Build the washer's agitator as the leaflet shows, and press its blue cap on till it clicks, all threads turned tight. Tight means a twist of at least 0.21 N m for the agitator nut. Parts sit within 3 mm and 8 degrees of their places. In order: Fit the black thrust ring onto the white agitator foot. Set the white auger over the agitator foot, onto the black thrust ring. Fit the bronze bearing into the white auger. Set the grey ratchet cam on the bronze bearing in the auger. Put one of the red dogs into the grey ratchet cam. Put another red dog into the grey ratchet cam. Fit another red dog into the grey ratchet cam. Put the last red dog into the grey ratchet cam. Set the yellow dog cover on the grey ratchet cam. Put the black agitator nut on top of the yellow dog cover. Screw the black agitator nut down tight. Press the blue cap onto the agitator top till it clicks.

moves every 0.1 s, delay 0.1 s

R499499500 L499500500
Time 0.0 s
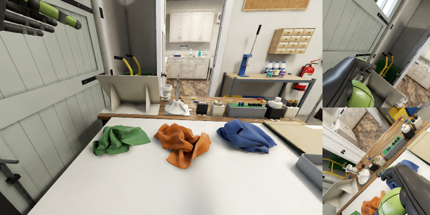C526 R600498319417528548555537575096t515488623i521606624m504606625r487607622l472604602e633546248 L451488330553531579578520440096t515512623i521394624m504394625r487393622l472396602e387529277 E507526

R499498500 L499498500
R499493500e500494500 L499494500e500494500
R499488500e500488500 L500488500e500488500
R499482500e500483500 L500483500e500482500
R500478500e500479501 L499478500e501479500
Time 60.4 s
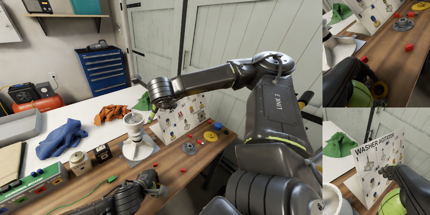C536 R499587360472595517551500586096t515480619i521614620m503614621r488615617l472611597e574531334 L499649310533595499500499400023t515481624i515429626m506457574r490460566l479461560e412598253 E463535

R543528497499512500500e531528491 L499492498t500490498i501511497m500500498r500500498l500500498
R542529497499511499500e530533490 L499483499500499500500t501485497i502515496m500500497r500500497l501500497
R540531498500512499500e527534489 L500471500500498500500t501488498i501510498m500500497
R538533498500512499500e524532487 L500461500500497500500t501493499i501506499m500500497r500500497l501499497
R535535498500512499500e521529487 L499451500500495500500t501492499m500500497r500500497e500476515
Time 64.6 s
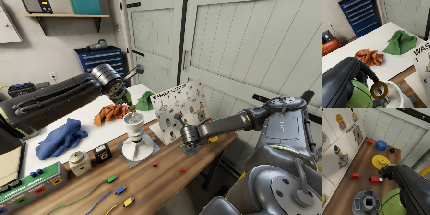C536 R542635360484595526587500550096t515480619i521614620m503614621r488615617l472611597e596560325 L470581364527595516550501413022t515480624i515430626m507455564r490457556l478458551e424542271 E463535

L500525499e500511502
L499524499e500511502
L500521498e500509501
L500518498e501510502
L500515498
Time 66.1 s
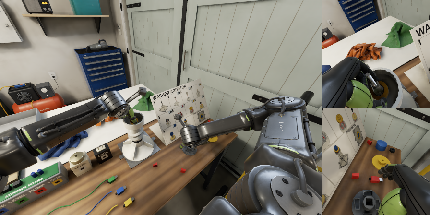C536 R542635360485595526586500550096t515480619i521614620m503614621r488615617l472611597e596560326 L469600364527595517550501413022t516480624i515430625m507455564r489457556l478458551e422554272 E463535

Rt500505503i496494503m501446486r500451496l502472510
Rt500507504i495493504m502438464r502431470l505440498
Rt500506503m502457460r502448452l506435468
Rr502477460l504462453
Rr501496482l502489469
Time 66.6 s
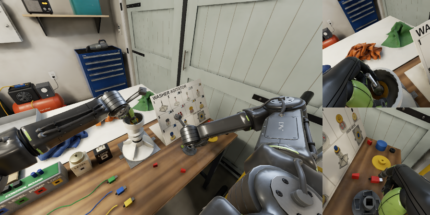C536 R542635360485595526587500550074t515487623i515606623m506545584r489542580l478541583e596560326 L469600364527595517550501413022t516480624i515430625m507455563r489457556l478458551e422554272 E463535

Rm500499494
Rm500500495r500500498l501500498
Rm500500496r500500498l501500498 Lt500489498i501511498
Rr500500498 Lt500488497i501512497
Rr500500498l500500499 Lt500486497i501514496
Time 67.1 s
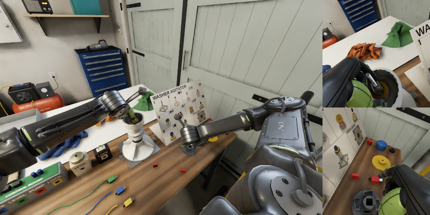C536 R542635360485595526587500550073t515488623i515606623m506544575r490540570l479538562e596560326 L469600364527595517550501413022t516480624i515430625m507455563r489457556l478458551e422554272 E463535

Rr500500498 Li502514496
Rr500500498l500501499 Lt500490498i502509498
Lt500488498i502511498
Lt500486498i502513497
Lt500485497i502515496
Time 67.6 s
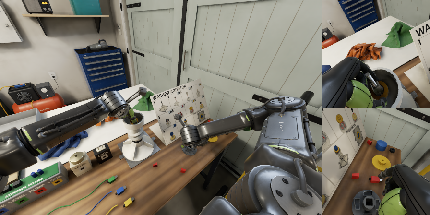C536 R542635360485595526587500550073t515488623i515606623m506544574r490540567l479539560e596560326 L469600364527595517550501413022t515480624i515430625m507455563r489457556l478458551e422554272 E463535

Lt500484497i502517496
hold
Li502516496
hold
hold
hold
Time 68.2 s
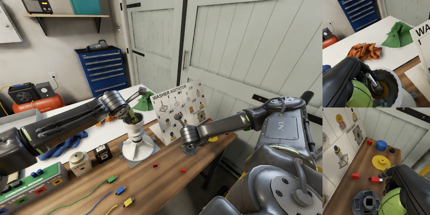C536 R542635360485595526587500550073t515488623i515606623m506544574r490540567l479539560e596560326 L469600364527595517550501413021t515479624i515431625m507455563r489457556l478458551e422554272 E463535

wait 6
R499504499t500510502i500489502 Lt501492499i501508498
R499511499 L500499499t499500500i500501500
R499517499t500508501i500491501 L500498499t500502500i500498500
R500520499t500505500i500495500e493507505 Lt500504500i500496500
R500517499t500504500i500495500e496508503 L500493498
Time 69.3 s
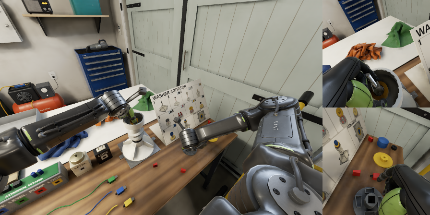C536 R542641360485595526587500550057t515498625i515594625m506544574r490540567l479539560e594560327 L469600364527595517550501413025t515482624i515429626m507455563r489457556l478458551e422553272 E463535

R500511498t500504500i500495500 L499485497
R500504498t500504500i500495500 L496473496501499500500t500499500i500498500m500501504r500501502l500501502
Rt500504500i500495500 L493465493501497500500i500498500m500502507r500502506l500501503e498480497
Rt500504500i500495500 L486461487500494500500m500502507r500501504l501503504e493476493
Rt500504500i500495500 L479462481500491500500m500500506r501503504l501501505e487478489
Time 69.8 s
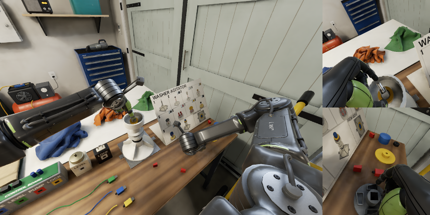C536 R542645360485595526587500550047t515503625i515587625m506544574r490540567l479539560e592562328 L468590363526595518552502414027t515483624i515425626m507457567r490458559l478459553e421548270 E463535

Rt500504500i500495500 L470472474500489499500m500499504r501502504e478481483
Rt500504500i500495500 L465483468500489499500m500499503l500499503
Rt500504500i500495500 L461493463500488500500r500500502l500500502
Rt500504500i500495500 L459499461500488500500
Rt500504500i500495500 L459503461499488499500r500499501
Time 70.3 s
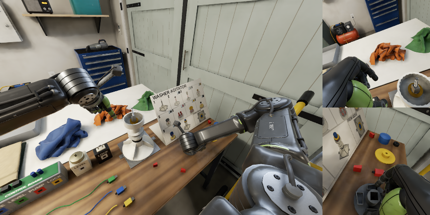C536 R542645360484595526587500550036t515510625i515578625m506544574r490540567l479539560e592562328 L450578347522595524569502428027t515482624i515424626m507456574r491461565l478460559e408539260 E463535

R500499499t500504500i500495500 L459505461499488499500e471500470
Rt500504500i500495500 L460505461500488500500e473499468
Rt500504500i500495500 L460505461500488500500e474502466
Rt500505500i500495500 L459506461499488500500e477504466
Rt500505500i500495500 L459507461499488499500e479505465
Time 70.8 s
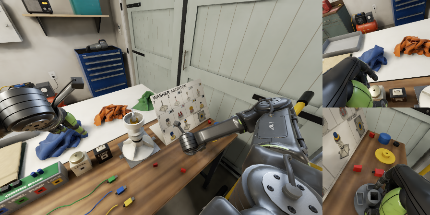C536 R542645360484595526587500550027t515515625i515571626m506543574r490540567l479539560e593562329 L430580329518594528582501443027t515482624i515424626m507456574r491460566l478461559e392540243 E463535

Rt500505500i500495500 L460508461500488499500e481504463
Rt500505500i500495500 L461509462500488500500
Rt500505500i500494500 L465509466500489500500
Rt500505500i500494500 L470508471500491500500
Rt500505499i500495498r500500499l500500499 L479506480500493500500
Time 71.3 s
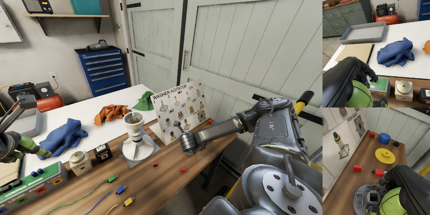C536 R543645360484595526587500550017t515522625i515564626m506543574r490540567l479539560e593562329 L408585309512594532593500464027t515482624i515424626m507456574r491460566l478461559e382543223 E463535

Rt501513497i502488496m500500497r500500497l500500498 L487503487500496500500
Rt501521494i503481492l501500497 L494501493499498500500
Rt501522493i503480492m500500497r500500497
Rt502523494i504478492m500500497r500500497l501501497
Rm500500497r500500497
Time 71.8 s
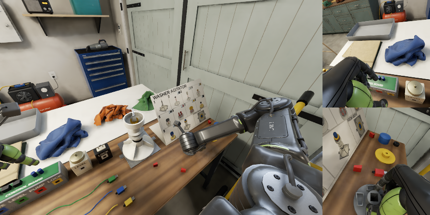C536 R543645360485595526587500550015t515524624i515563625m506544571r490540563l479539557e593562329 L403587304510594532595500469027t515482624i515424626m507456574r491460566l478461559e380545216 E463535

R500497499i503479492m500500497r500500497l500500498
R500493499500499500500t502522494m500500497r500500497l500500498
R500486499
R500474499500496500500m500500497r500501497l500501498
R500464499500493500500
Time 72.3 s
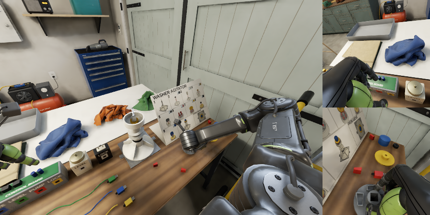C536 R543641360484595526586500551015t515524624i515563625m506544567r490540559l479540553e594562328 L403587304510594532595500469027t515482624i515424626m507456574r491460566l478461559e380545217 E463535

R500454499501490500500m500500497l500501498
R500448499501487500500
R500444499500485500500m500501498r500501499l500501499
R500444499500485500500
R500445499500485500500
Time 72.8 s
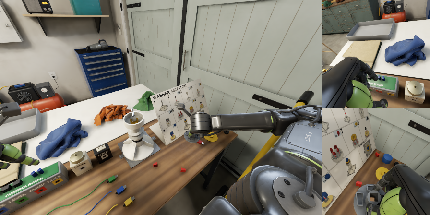C536 R542618361479595523574500567015t515524624i515563625m506544563r490541557l478541551e607560315 L403587304510594532595500469027t515482624i515424626m507456574r491460566l478461559e380545217 E463535

R499445499500484500500r499502499e510508482
R496445500500484500500e506508491
R493446500500484500500
R487449500500484499500
R479453501501484500500
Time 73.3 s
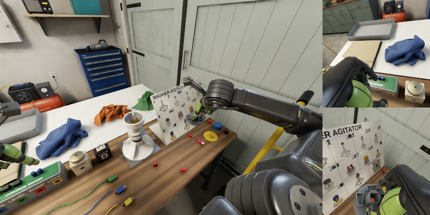C536 R541589361473595516552500585015t515524624i515563625m506545562r490543556l478542551e611562308 L403587304510594532595500469027t515482624i515424626m507456574r491460566l478461559e379545217 E463535

R469461502500484500500
R461470502500484500500
R453480502500484500500
R449489502501484500500
R447495502501485500500e472480525
